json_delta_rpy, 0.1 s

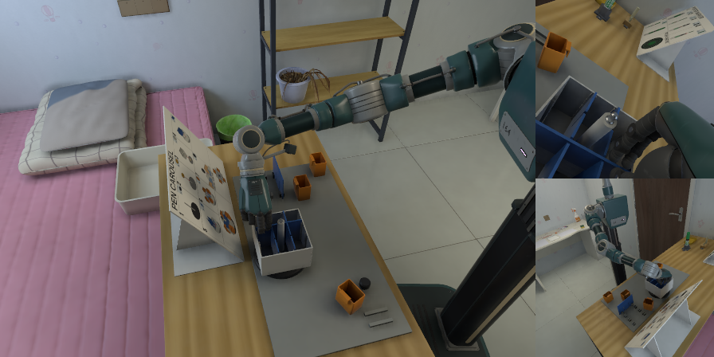R 631 28 130, -2 8 -100, -16 98 9, 3, tips 14 36 124, 24 54 126, 6 55 125, -10 43 55, -22 42 51. Base. Camera 593 612 884, 3 -71 -71, -100 -2 -2

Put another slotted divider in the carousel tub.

{"arm": {"position": {"x": -1.0, "y": -16.7, "z": 7.0}, "rotation": {"roll": -0.4, "pitch": -0.2, "yaw": -4.8}, "grip": 0.21, "thumb": {"thumb_x": 0.0, "thumb_y": -3.3, "thumb_z": 0.0}, "index": {"index_x": 0.0, "index_y": 6.1, "index_z": -0.1}, "middle": {"middle_x": -0.1, "middle_y": 3.7, "middle_z": 0.0}, "ring": {"ring_x": 0.0, "ring_y": -1.1, "ring_z": 2.2}, "little": {"little_x": -0.2, "little_y": -0.5, "little_z": 1.5}}}
